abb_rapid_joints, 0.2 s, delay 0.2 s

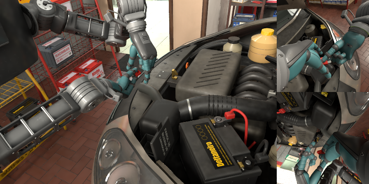R joints 66 25 -78 100 -81 31 -24, 487 181 989, 13 96 26, -12 28 -95, 0, tips 15 37 124, 17 56 125, 6 45 63, -10 43 56. L joints 47 43 -28 115 67 -99 29, 493 188 986, -26 -10 -96, -90 38 20, 53, tips 15 0 126, 15 -91 125, 6 -44 74, -10 -40 66. Torso joints 269. Camera 830 -363 1367, -43 69 -58, 88 46 -10
T_ROB_R: MoveAbsJ [65.7,24.8,-78.0,99.8,-80.8,30.7,-23.7], vmax, fine, tool0;
T_ROB_R: g_MoveTo 0.0;
T_ROB_R: Set_thumb [15.3,36.7,123.8];
T_ROB_R: Set_index [16.7,55.8,124.9];
T_ROB_R: Set_middle [6.4,44.9,62.7];
T_ROB_R: Set_ring [-10.1,43.0,55.6];
T_ROB_L: MoveAbsJ [46.9,42.6,-28.5,114.7,66.6,-99.4,29.1], vmax, fine, tool0;
T_ROB_L: g_MoveTo 52.8;
T_ROB_L: Set_thumb [14.7,0.3,125.5];
T_ROB_L: Set_index [14.9,-91.4,125.3];
T_ROB_L: Set_middle [6.1,-43.6,74.1];
T_ROB_L: Set_ring [-9.8,-40.4,65.9];
Set_torso [268.8];

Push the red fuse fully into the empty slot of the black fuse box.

T_ROB_R: g_MoveTo 0.6;
T_ROB_R: Set_thumb [16.2,46.7,120.4];
T_ROB_R: Set_index [18.1,45.9,121.2];
T_ROB_R: Set_middle [6.4,44.9,62.6];
T_ROB_R: Set_ring [-10.1,43.1,55.5];
T_ROB_L: MoveAbsJ [37.8,42.2,-16.6,108.6,81.0,-93.4,31.7], vmax, fine, tool0;
T_ROB_L: g_MoveTo 35.3;
T_ROB_L: Set_thumb [14.8,-11.1,124.3];
T_ROB_L: Set_index [14.9,-73.6,125.5];
T_ROB_L: Set_middle [6.1,-43.6,74.2];
T_ROB_L: Set_ring [-9.8,-40.0,66.6];
